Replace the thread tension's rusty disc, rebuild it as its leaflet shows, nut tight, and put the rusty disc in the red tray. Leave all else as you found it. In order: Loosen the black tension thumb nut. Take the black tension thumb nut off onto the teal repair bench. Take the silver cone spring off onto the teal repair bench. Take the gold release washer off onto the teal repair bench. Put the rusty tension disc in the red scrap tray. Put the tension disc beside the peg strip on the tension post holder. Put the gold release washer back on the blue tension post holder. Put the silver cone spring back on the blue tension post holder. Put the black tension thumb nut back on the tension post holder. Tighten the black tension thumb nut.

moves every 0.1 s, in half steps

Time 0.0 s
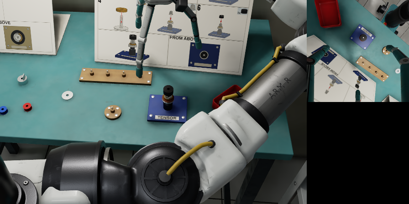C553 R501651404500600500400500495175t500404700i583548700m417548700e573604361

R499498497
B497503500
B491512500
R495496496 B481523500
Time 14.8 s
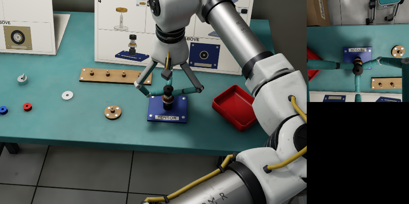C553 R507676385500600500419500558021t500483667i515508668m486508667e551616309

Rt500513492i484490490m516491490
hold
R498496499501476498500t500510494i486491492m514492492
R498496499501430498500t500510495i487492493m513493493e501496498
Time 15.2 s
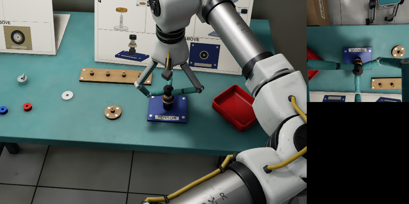C553 R507676385500600500417500556019t500484666i514509667m486508666e551616309

R498496499501388498500t500509495i488492493
R498496499500364500500m513494493
R498496499500356500500t500508496m512494494
R498496499500354500500i489492494m512495494
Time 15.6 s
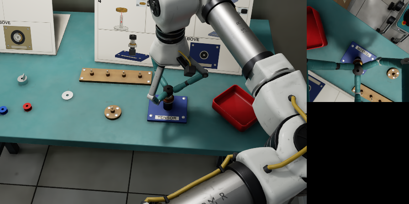C553 R507676385500600500400500491019t500484666i514509667m486507667e551616309

R498496499501352498500e501500498
R498496499501352498500
R498496499501352498500
R498496499500352500500
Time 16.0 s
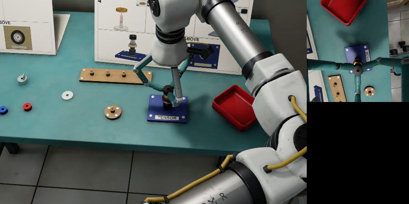C553 R507676385500600500440500420019t500484666i514509667m486508667e551616309

R498496499498354499500e500498500
R498496499500354500500
R498496499500354500500
R498496499500352500500
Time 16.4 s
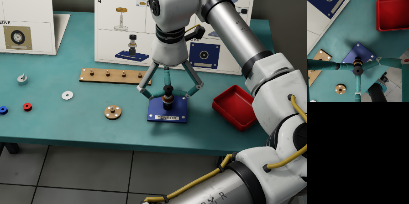C553 R507676385500600500519500402019t500484666i514509667m486508667e551615309

R498496499500352500500t500507497i490491494
R496496498500352500500
R498496499500352500500e501498498
R498496499500352500500m512495494
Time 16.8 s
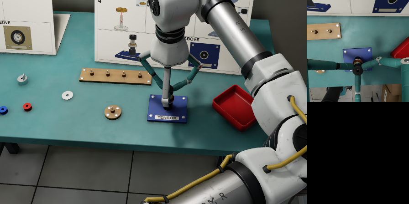C553 R507676385500600500586500448019t500484666i514508667m486508667e551616309

R496496498500352500500t500508496
R496496498500354500500
R496496498500354500500
R496496498500352500500e501500498
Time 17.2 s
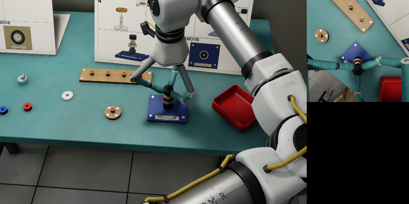C553 R507676385501600500596499529019t500484666i514508667m486508667e551616309

R496496498500352500500
R496496498500352500500
R496496498498352499500
R496496498498352499500
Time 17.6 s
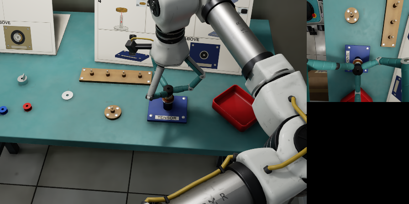C553 R507676385500600500542500591019t500484666i514508667m486508667e551616309

R496496498498380499500t500504498i495496497m506498497
R496496498500426500500t500501500i499500500m501500500
R498496499500494500500t500499500i501500500m499500500e501494498
R499496497500562500500t500498500i501501500m499501500
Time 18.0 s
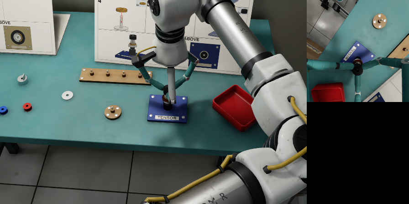C553 R507675385500600500493500600022t500483667i514509668m485508667e551616309

R499496497500612500500i502501500m499501500
R497498496500636500500t500498500i502501500m498501500
R497498496500644500500t500498499m498501499
R499498497500646500500t500499500i502501500m498501500
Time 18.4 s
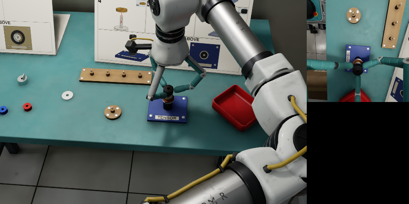C553 R507675385500600500557500582027t500480667i517510668m483510667e551616309

R498496499500646500500e501498498
R498498499500646500500t500500501
R496498498500646500500
R497498496501646498500t500499500
